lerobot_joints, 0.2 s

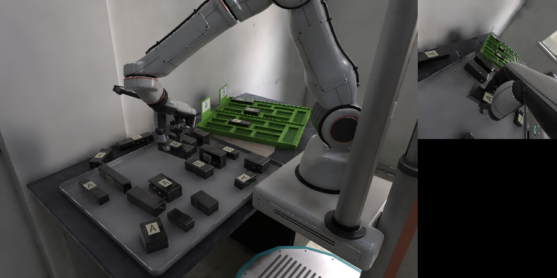R joints -40 21 106 -60 89 106, 501 206 107, -1 0 -100, 22 -97 0, 21, tips 21 37 176, 23 96 178, 9 62 91, -14 58 82, -31 59 74. Torso joints 427. Camera -193 732 573, 63 -63 -46, -71 -70 0
{"j1.pos": -40.1, "j2.pos": 20.5, "j3.pos": 106.5, "j4.pos": -59.6, "j5.pos": 89.3, "j6.pos": 106.1, "grip.pos": 16, "thumb_x.pos": 21.4, "thumb_y.pos": 36.6, "thumb_z.pos": 176.4, "index_x.pos": 22.6, "index_y.pos": 96.1, "index_z.pos": 178.1, "middle_x.pos": 9.1, "middle_y.pos": 62.0, "middle_z.pos": 91.2, "ring_x.pos": -14.2, "ring_y.pos": 58.2, "ring_z.pos": 81.6, "little_x.pos": -30.7, "little_y.pos": 58.5, "little_z.pos": 73.7, "t1.pos": 427.1}

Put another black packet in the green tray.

{"j1.pos": -34.0, "j2.pos": 15.0, "j3.pos": 111.9, "j4.pos": -61.1, "j5.pos": 86.1, "j6.pos": 102.3, "grip.pos": 5, "thumb_x.pos": 23.4, "thumb_y.pos": 62.1, "thumb_z.pos": 169.3, "index_x.pos": 24.8, "index_y.pos": 69.6, "index_z.pos": 170.1, "middle_x.pos": 9.1, "middle_y.pos": 63.0, "middle_z.pos": 89.5, "ring_x.pos": -14.3, "ring_y.pos": 59.3, "ring_z.pos": 80.4, "little_x.pos": -30.4, "little_y.pos": 59.0, "little_z.pos": 72.6, "t1.pos": 427.1}
